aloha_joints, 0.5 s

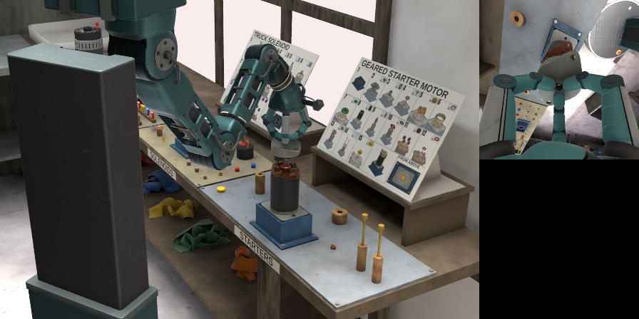R joints 4 32 103 -21 -99 -157, 557 -71 262, 0 0 -100, -80 60 0, 14, tips 0 -15 136, 13 8 136, -14 8 136. Torso joints 827. Base. Camera -958 -814 951, 79 46 -40, 50 -86 0
[0.067, 0.555, 1.800, -0.362, -1.726, -2.742, 0.09, 0.000, -0.015, 0.136, 0.013, 0.008, 0.136, -0.014, 0.008, 0.136, 0.827, 0.000, 0.000, 0.000]

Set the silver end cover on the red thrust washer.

[0.066, 0.517, 1.782, -0.358, -1.666, -2.718, 0.00, 0.000, -0.005, 0.129, -0.001, 0.002, 0.125, 0.000, 0.002, 0.126, 0.828, 0.000, 0.000, 0.000]
